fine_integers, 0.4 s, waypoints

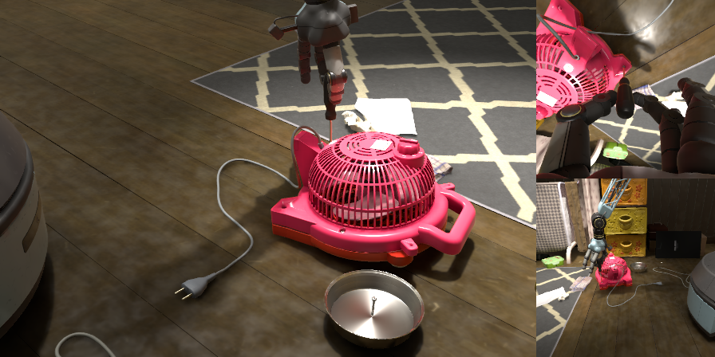R 828 269 210, 17 -3 -98, -4 100 -4, 19, tips 0 -24 175, 30 94 176, 0 18 177, -30 94 176. Camera 544 -824 707, 12 84 -53, 99 -14 1
82823,26934,20980,-690,29658,-499,1884,0,-2369,17469,3034,9395,17623,0,1845,17680,-3034,9398,17621

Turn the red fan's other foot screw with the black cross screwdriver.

82475,26648,20511,-10432,28039,4,434,0,-1048,17040,3034,9402,17616,0,-405,16776,-3034,9403,17616
